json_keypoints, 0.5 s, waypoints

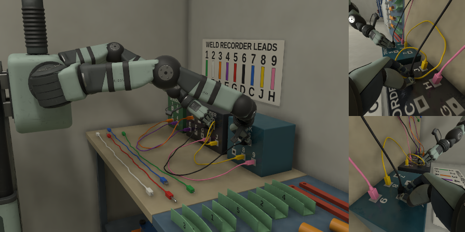R 674 -273 112, 63 3 -78, -4 100 1, 1, tips 15 30 104, 14 49 106, 5 38 53, -8 36 47. L 666 -40 109, 65 2 -76, -3 100 0, 1, tips 13 -32 104, 13 -53 106, 5 -38 53, -9 -36 47. Base. Camera -24 -1123 466, 43 87 -24, 90 -44 0
{"right": {"points": [598.7, -276.0, 205.8, 674.2, -283.2, 112.2, 673.4, -262.0, 112.3], "thumb": [14.7, 29.8, 103.9], "index": [13.8, 49.1, 106.0], "middle": [5.4, 38.0, 53.2], "ring": [-8.3, 36.1, 47.1]}, "left": {"points": [588.3, -42.1, 200.7, 665.4, -29.4, 109.1, 666.1, -50.5, 109.1], "thumb": [12.6, -32.0, 103.8], "index": [13.4, -53.1, 105.8], "middle": [5.1, -38.3, 52.7], "ring": [-8.6, -35.8, 47.1]}, "base": [0.0, 0.0, 0.000]}

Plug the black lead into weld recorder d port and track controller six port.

{"right": {"points": [604.2, -276.0, 205.2, 680.5, -283.4, 112.4, 679.9, -263.4, 112.5], "thumb": [16.8, 65.8, 83.0], "index": [23.2, 8.2, 76.2], "middle": [5.4, 38.0, 53.1], "ring": [-8.4, 36.2, 47.4]}, "left": {"points": [585.4, -43.4, 199.1, 662.8, -28.4, 107.6, 663.2, -56.1, 107.6], "thumb": [13.2, -25.4, 103.2], "index": [13.5, -58.7, 105.0], "middle": [5.1, -37.8, 53.7], "ring": [-8.6, -36.1, 47.7]}, "base": [-0.1, 0.0, 0.000]}
